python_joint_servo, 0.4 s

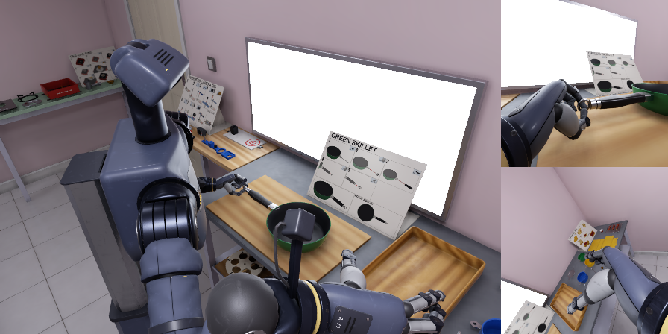R joints -2 57 71 123 85 -94 81, 371 -467 570, 64 67 -38, 68 -72 -12, 96, tips 15 -12 123, 21 106 124, 4 106 125, -13 107 122, -28 104 102. L joints -17 8 61 73 110 -72 -69, 312 491 56, 70 -47 -54, -71 -40 -58, 0, tips 17 -40 106, 20 -49 107, 7 -44 64, -10 -41 57, -21 -40 52. Torso joints 816. Camera 157 -747 949, 12 84 -53, 98 -19 -7
right.servo_j([-0.042, 0.988, 1.241, 2.151, 1.491, -1.642, 1.418])
right.gripper.move(0.096)
right.move_thumb(0.015, -0.012, 0.123)
right.move_index(0.021, 0.106, 0.124)
right.move_middle(0.004, 0.106, 0.125)
right.move_ring(-0.013, 0.107, 0.122)
right.move_little(-0.028, 0.104, 0.102)
left.servo_j([-0.290, 0.133, 1.060, 1.278, 1.920, -1.264, -1.211])
left.gripper.move(0.000)
left.move_thumb(0.017, -0.040, 0.106)
left.move_index(0.020, -0.049, 0.107)
left.move_middle(0.007, -0.044, 0.064)
left.move_ring(-0.010, -0.041, 0.057)
left.move_little(-0.021, -0.040, 0.052)
torso.move(0.816)

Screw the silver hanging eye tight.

left.servo_j([-0.249, 0.079, 1.118, 1.257, 1.968, -1.288, -1.444])
left.move_thumb(0.019, -0.051, 0.100)
left.move_index(0.022, -0.040, 0.101)
left.move_middle(0.007, -0.045, 0.064)
left.move_ring(-0.011, -0.042, 0.056)
left.move_little(-0.022, -0.042, 0.051)
